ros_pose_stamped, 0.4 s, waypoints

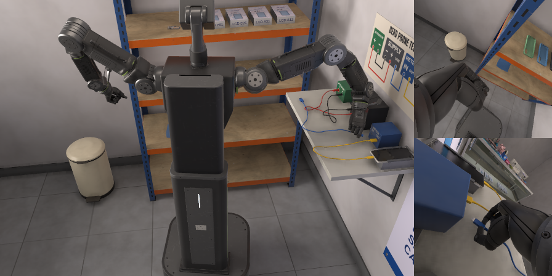R 133 -665 25, -3 1 -100, -98 21 3, 2, tips 17 29 89, 15 47 91, 6 38 52, -9 35 47, -18 35 43. L 273 393 113, 25 -78 -57, -52 -60 60, 0, tips 18 -37 68, 15 -40 105, 5 -37 63, -8 -33 56, -19 -32 50. Base. Camera -1220 -173 1026, 79 10 -60, 9 -99 -4
right_pose: {position: {x: 0.1331, y: -0.6646, z: 0.0253}, orientation: {x: 0.627, y: -0.779, z: -0.012, w: 0.007}}
right_gripper: {position: 0.0015}
right_thumb: {thumb_x: 0.0168, thumb_y: 0.0285, thumb_z: 0.0894}
right_index: {index_x: 0.0155, index_y: 0.0473, index_z: 0.0914}
right_middle: {middle_x: 0.0056, middle_y: 0.0381, middle_z: 0.0523}
right_ring: {ring_x: -0.0085, ring_y: 0.0353, ring_z: 0.0468}
right_little: {little_x: -0.0184, little_y: 0.0352, little_z: 0.0427}
left_pose: {position: {x: 0.2732, y: 0.3928, z: 0.1134}, orientation: {x: 0.865, y: -0.195, z: 0.234, w: 0.399}}
left_gripper: {position: 0.0000}
left_thumb: {thumb_x: 0.0179, thumb_y: -0.0372, thumb_z: 0.0678}
left_index: {index_x: 0.0148, index_y: -0.0401, index_z: 0.1046}
left_middle: {middle_x: 0.0050, middle_y: -0.0368, middle_z: 0.0627}
left_ring: {ring_x: -0.0082, ring_y: -0.0334, ring_z: 0.0556}
left_little: {little_x: -0.0191, little_y: -0.0323, little_z: 0.0502}
base: {forward: 0.0000, left: 0.0000, turn_left: 0.000}

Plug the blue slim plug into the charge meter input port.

right_pose: {position: {x: 0.1291, y: -0.6690, z: 0.0265}, orientation: {x: 0.678, y: -0.733, z: 0.006, w: 0.055}}
right_gripper: {position: 0.0000}
right_thumb: {thumb_x: 0.0170, thumb_y: 0.0384, thumb_z: 0.0849}
right_index: {index_x: 0.0174, index_y: 0.0370, index_z: 0.0849}
right_middle: {middle_x: 0.0057, middle_y: 0.0381, middle_z: 0.0523}
right_ring: {ring_x: -0.0087, ring_y: 0.0350, ring_z: 0.0470}
right_little: {little_x: -0.0180, little_y: 0.0352, little_z: 0.0426}
left_pose: {position: {x: 0.2733, y: 0.3927, z: 0.1135}, orientation: {x: 0.865, y: -0.196, z: 0.234, w: 0.400}}
left_thumb: {thumb_x: 0.0179, thumb_y: -0.0373, thumb_z: 0.0679}
left_index: {index_x: 0.0148, index_y: -0.0399, index_z: 0.1048}
left_middle: {middle_x: 0.0050, middle_y: -0.0366, middle_z: 0.0628}
left_ring: {ring_x: -0.0082, ring_y: -0.0335, ring_z: 0.0559}
left_little: {little_x: -0.0189, little_y: -0.0323, little_z: 0.0510}
